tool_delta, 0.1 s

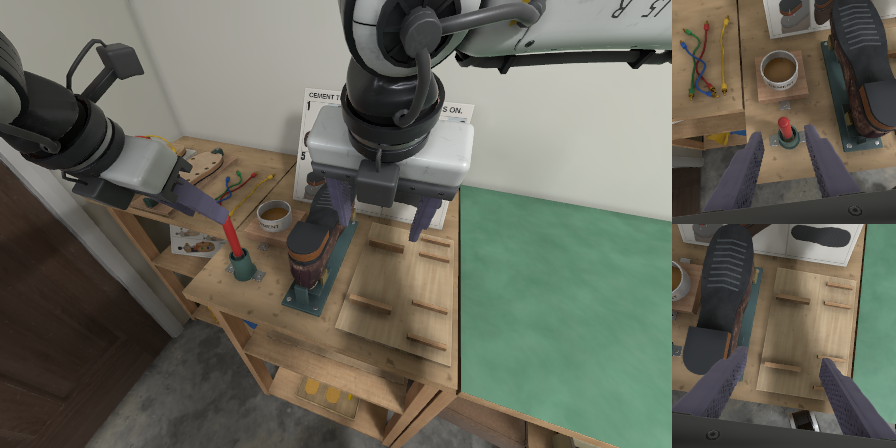R 59 243 263, 11 93 36, 95 1 -31, 84. L -206 265 314, 16 87 48, 95 0 -32, 48. Base. Head -6 43. Camera 1284, 0 68 73, 100 0 0

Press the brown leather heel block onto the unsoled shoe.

R500517496498506500500 L500500500500500500500
